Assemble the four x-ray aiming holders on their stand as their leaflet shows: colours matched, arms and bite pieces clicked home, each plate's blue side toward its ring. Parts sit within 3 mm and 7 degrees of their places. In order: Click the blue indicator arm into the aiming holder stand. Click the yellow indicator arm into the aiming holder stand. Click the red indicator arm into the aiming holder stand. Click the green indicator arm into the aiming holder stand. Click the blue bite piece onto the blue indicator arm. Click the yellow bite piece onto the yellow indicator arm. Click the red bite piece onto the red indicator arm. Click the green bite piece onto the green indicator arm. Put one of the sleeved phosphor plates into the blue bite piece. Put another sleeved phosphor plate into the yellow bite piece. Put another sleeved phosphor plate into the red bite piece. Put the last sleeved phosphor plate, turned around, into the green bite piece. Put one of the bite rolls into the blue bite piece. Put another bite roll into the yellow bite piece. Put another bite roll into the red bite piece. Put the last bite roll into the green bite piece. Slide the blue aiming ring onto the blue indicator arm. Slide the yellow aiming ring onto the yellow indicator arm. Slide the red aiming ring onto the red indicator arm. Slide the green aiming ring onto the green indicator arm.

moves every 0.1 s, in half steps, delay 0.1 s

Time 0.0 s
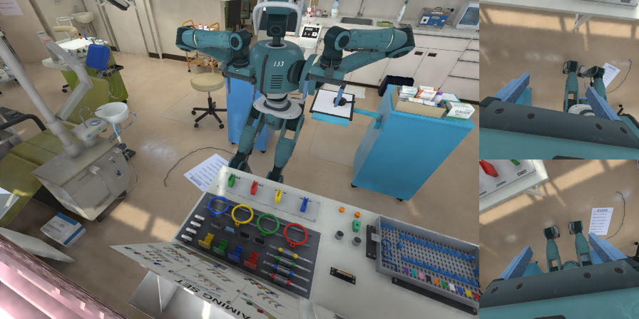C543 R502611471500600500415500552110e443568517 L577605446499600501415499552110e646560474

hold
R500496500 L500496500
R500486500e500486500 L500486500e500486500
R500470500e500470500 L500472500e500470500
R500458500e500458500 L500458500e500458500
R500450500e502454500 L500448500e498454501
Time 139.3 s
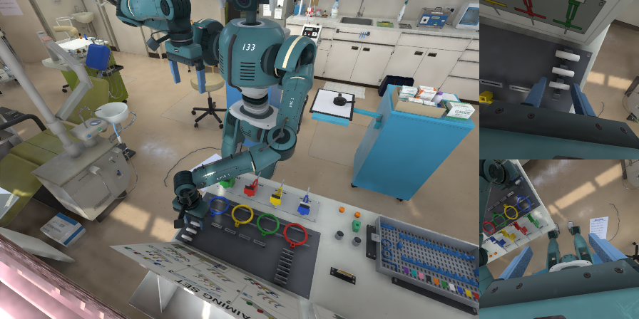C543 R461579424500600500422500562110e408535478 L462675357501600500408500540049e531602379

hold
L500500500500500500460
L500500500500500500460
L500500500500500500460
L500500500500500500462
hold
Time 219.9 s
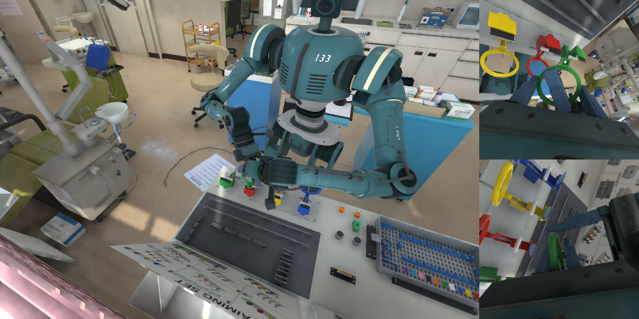C543 R516637372529579447524440424017e471619466 L512632379474570567406466498079e600608348

hold
hold
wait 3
L500500500500500500510
L500500500500500500509
hold
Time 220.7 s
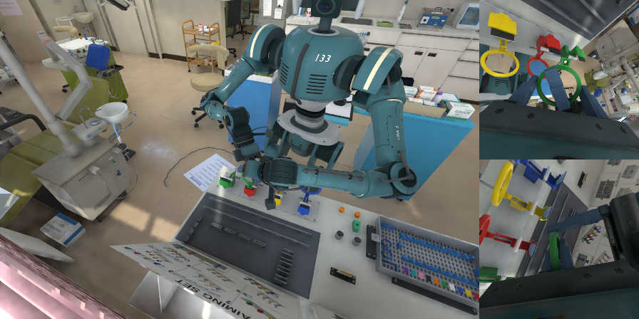C543 R516637372530579447524440424007e471619466 L512632379474570567406466498085e600607348

hold
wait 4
R498506508
R496514517
R491518535502502499500
R488514555506506493500
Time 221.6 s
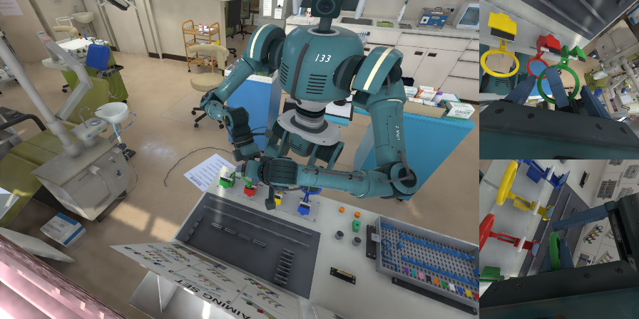C543 R515639374530579447524440424007e470620468 L512632379474570567406466498088e600607348

R491508576514512487500
R494500597521518481500
R494494612529522476500
R494494620534528471500e487502585
R493502618536530472500e490500588 Le501494496
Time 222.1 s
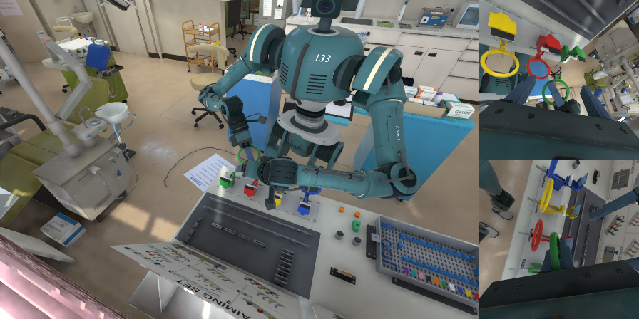C543 R513639398535582456502452412007e466621485 L512632379474570567406466498088e600607348

R492514612536528472500
R489526594535526476500
R488540573532522481500 L500500500
R486554546526520486500
R484568523524518487500
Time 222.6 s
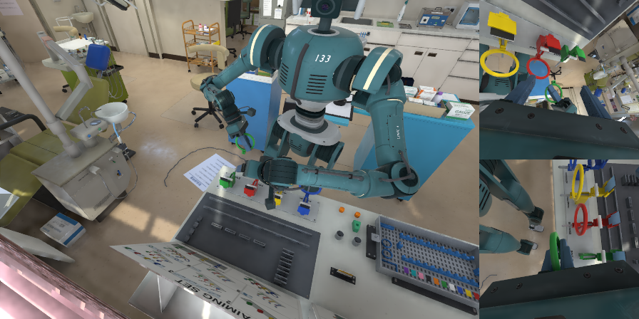C543 R511646423544585471472482406007e465620507 L512631379474570567406466498088e600607348

R484568506519516488500
R487558495515512491500
R490542489510508494500
R496526491507504498500
R498514493
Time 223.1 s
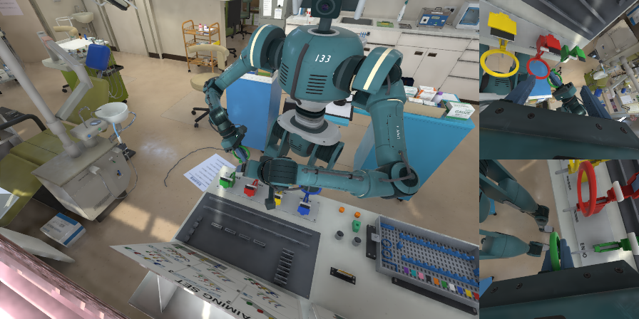C543 R507661423549584478461499408007e468622510 L512632379474570567406466498088e600607348

R497506497502502500500
R498504500
hold
hold
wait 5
R497500495
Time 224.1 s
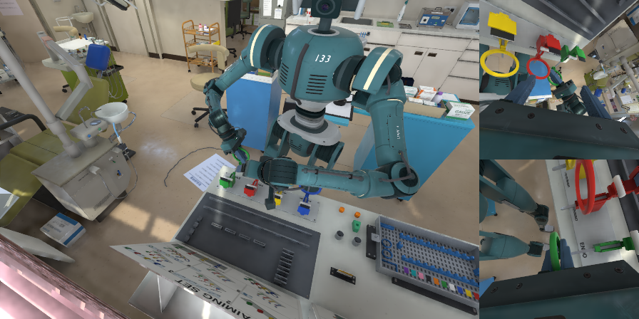C543 R507662423549585478460500408007e469623509 L512632379474570567406466498088e600607348

R496500491
R495500488
R495500486
R493500486
R492500483
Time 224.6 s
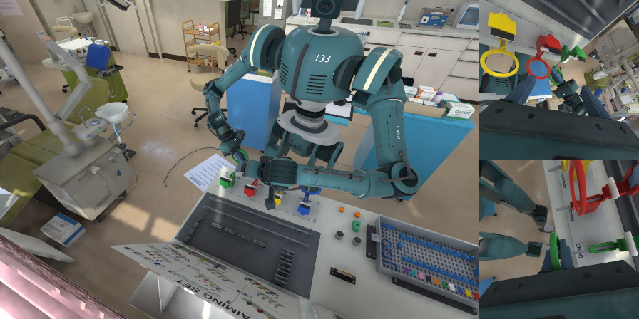C543 R506662420549585479460500408007e469624507 L512632379474570567406466498088e600607348

R490500475
R486500466
R485500463
R487500468
R491500477
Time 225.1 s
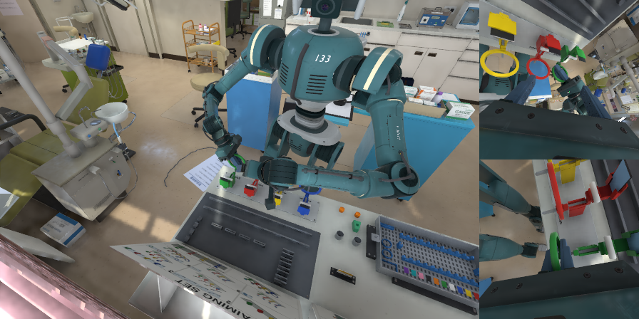C543 R503662412549585479460500408007e468624500 L512632379474570567406466498088e600607348

R493498486
R496500493
R499500498500500500518
hold
hold
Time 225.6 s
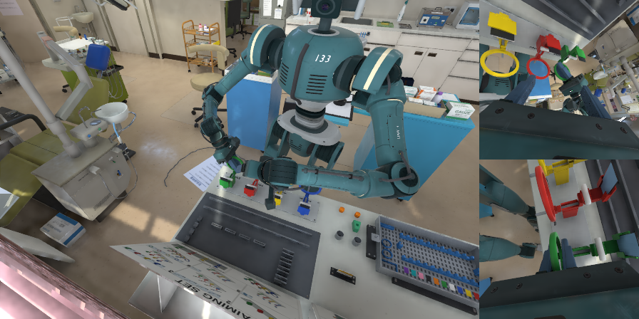C543 R501662410549585479460500408016e468625496 L512632379474570567406466498088e600607348

hold
hold
hold
R495488503
R486474507
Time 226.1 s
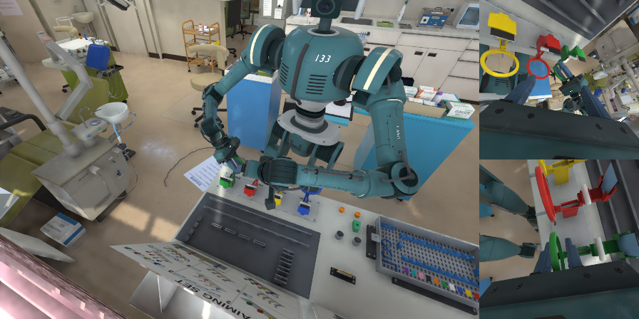C543 R501662410549585479460500408025e468625496 L512632379474570567406466498088e600607348

R473454510
R464438513
R458426518
R460422521
R469422523
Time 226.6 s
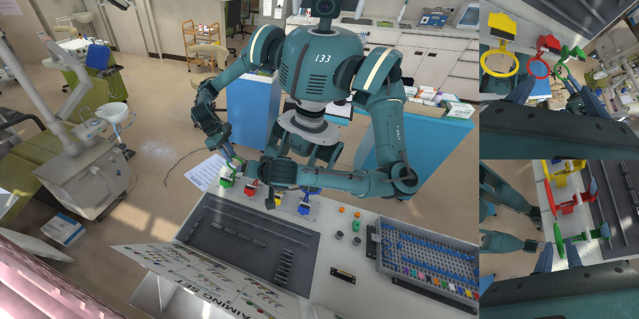C543 R493647413549585478460500408025e463619498 L512632379474570567406466498088e600607348

R481428526
R490446522
R496466516
R500484506
R500494502
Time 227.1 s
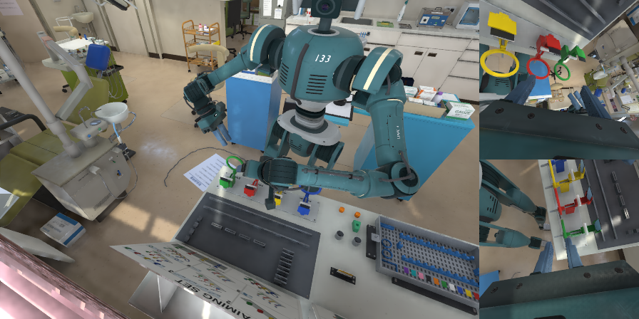C543 R489632419549585479460500408025e459612502 L512632379474570567406466498088e600607348

R500500500
hold
hold
hold
hold
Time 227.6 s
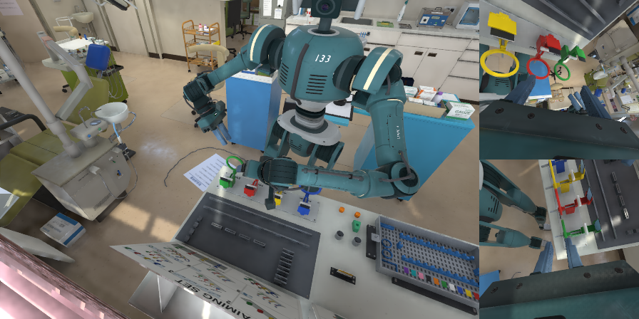C543 R489632419549585479460500408025e459612502 L512632379474570567406466498088e600607348

hold
hold
hold
hold
hold
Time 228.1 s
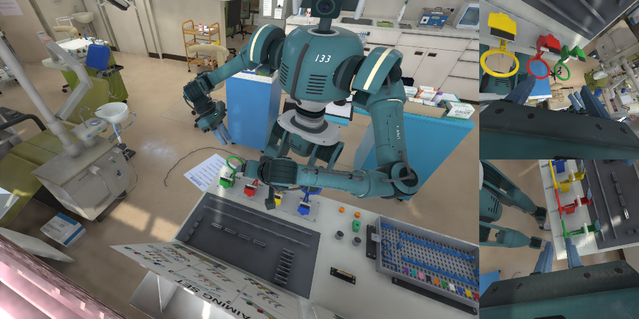C543 R489632419549585479460500408025e459612502 L512632379474570567406466498088e600607348

done
